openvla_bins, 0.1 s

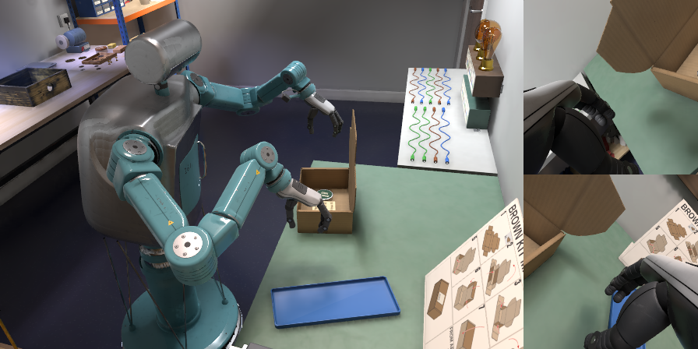R 114 126 1100, 8 85 52, 97 4 -22, 57, tips 15 11 125, 21 83 126, 4 82 125. L 213 -147 1500, 8 85 52, -92 -13 36, 66, tips 15 -6 124, 21 -87 125, 4 -87 125. Base. Camera 1582, -8 -85 -52

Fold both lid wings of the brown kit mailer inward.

130 126 127 133 131 127 142 128 130 128 128 126 128 128 126 128 129 127 126 122 125 126 163 128 125 128 128 131 128 128 131 128 128 128 128
